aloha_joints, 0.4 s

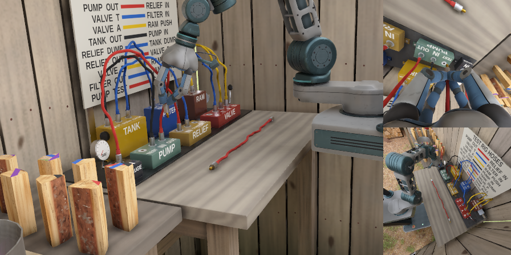R joints -7 -49 11 106 8 43 -34, 503 373 207, 28 24 -93, 8 96 27, 6, tips 0 -8 156, 9 0 156, 0 16 157, -16 0 157. Torso joints 583. Base. Camera -335 1281 445, 62 -74 -26, -78 -63 -7
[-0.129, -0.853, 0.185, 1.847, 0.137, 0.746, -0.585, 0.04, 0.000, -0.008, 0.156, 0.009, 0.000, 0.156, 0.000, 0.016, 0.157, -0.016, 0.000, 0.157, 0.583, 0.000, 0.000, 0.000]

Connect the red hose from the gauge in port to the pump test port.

[-0.228, -0.831, 0.419, 1.686, 0.361, 0.662, -0.329, 0.00, 0.000, 0.009, 0.144, -0.019, 0.000, 0.136, 0.000, -0.015, 0.137, 0.015, 0.000, 0.137, 0.582, 0.000, 0.000, 0.000]
